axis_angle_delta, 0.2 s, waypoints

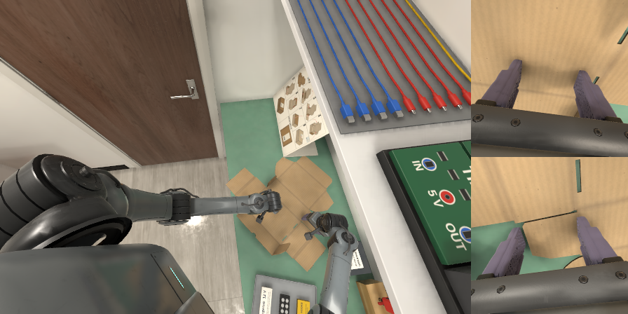R 503 -150 15, -1 7 -100, -2 100 7, 70. L 432 46 17, 21 0 -98, -1 100 0, 70. Base. Camera 199 43 971, 26 29 -92, 75 -67 0

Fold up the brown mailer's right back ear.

right position: -0.1 0.8 -0.2; rotation: 0.61 0.01 0.79 0.3
left position: -0.4 0.2 -1.0; rotation: -0.95 0.06 -0.32 0.1; gripper: 7.0
base: 0.0 0.0 0.0
